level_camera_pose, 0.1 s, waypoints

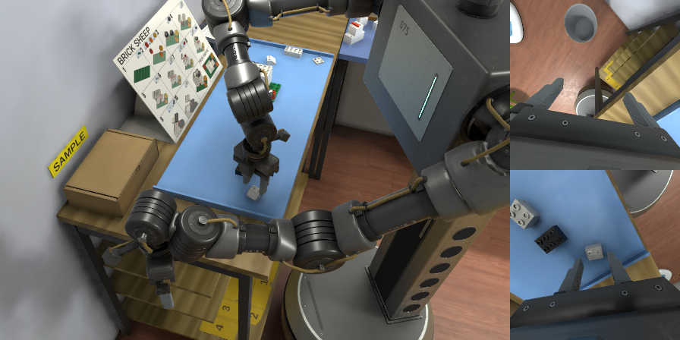R 27 868 726, 0 100 0, 77 0 -64, 45. L -157 815 429, 0 100 0, -18 0 98, 110. Base. Camera 927, 2 75 67, 100 -3 0
R507717431500600500577500436045 L461704357500600500482500598110 B500500500

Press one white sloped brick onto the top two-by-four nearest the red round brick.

R507718431500600500577500436045
